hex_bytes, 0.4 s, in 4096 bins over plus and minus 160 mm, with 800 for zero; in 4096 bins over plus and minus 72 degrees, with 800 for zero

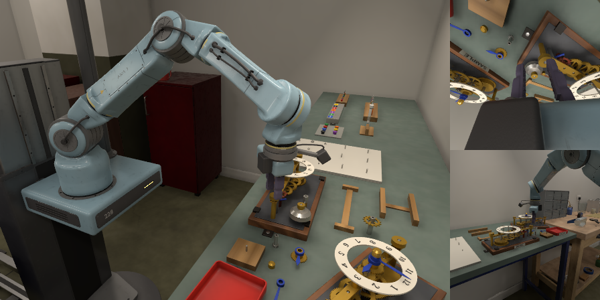R 113 343 540, 0 100 -2, -26 2 96, 32. Base. Camera 461, 0 41 91, 100 0 0

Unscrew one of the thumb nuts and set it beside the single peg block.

7EE8F08507F97FCA9B8D8800800800
